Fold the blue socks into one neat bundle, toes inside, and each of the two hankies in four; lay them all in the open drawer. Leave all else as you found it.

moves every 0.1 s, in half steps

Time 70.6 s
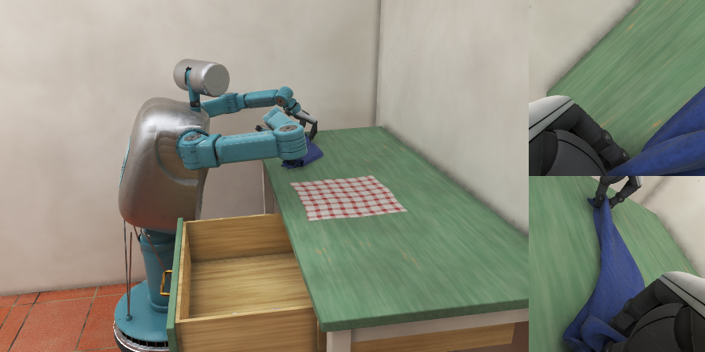C522 R520659682501600501571499570001t516540625i521556626m504557626e514610591 L541659754500600500402500483003t516470624i521453625m506452624e454623785

R500510498t503531484i498478490m500488494
Rt503531485i498479491m501489495 Lt502470488i497519490m499510495
Lt503469488m501510495
hold
hold
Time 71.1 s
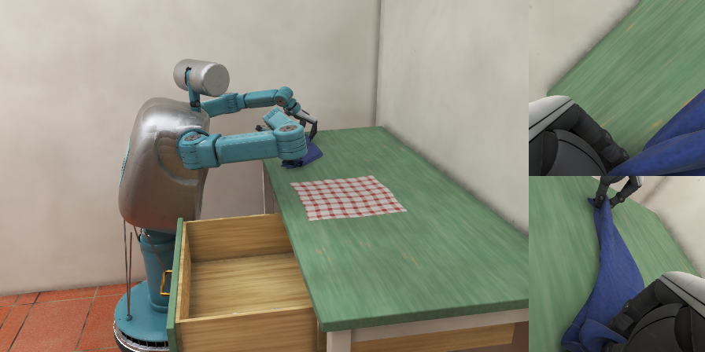C522 R520659682501600501571499570000t516540625i521555626m505556625e514610591 L541659754500600500402500483002t516470624i521452625m508453625e454623785

hold
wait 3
R509486509500496502500
R518470518500490500500
R529450530500484498500
R535440541502480498500
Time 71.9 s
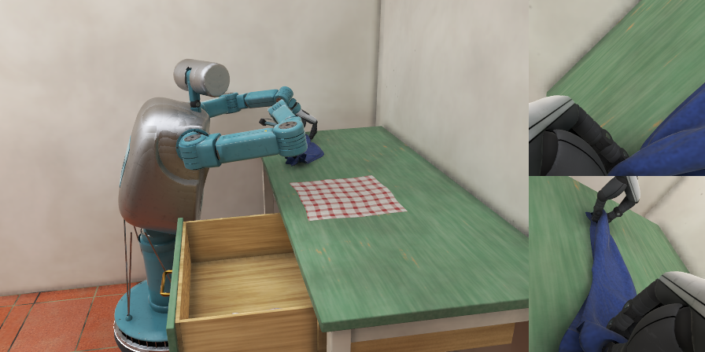C522 R523653685501600501566499575000t516540625i521555626m505556625e514608593 L541659754500600500402500483002t516470624i521452625m508453625e454623785

R540442553504474498500
R543452564506470497500
R542464570506466497500
R542474572506464497500
R537486575507462495500
